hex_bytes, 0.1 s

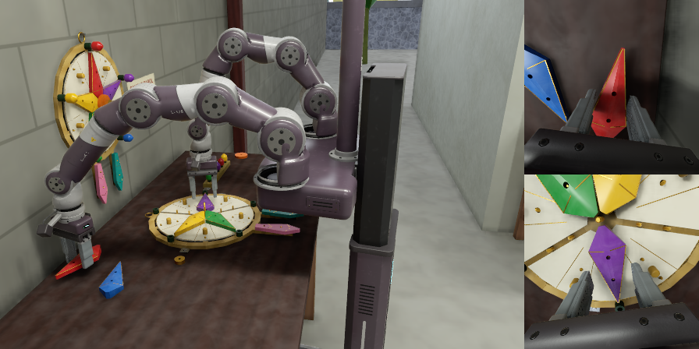R -202 584 1288, 1 100 0, -99 1 -13, 58. L -478 602 936, -1 100 0, -90 -1 44, 46. Base. Camera 642, -1 37 93, 100 2 0

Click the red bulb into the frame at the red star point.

72E7DA7718008008008E27697E37357F580188E8F2800800800
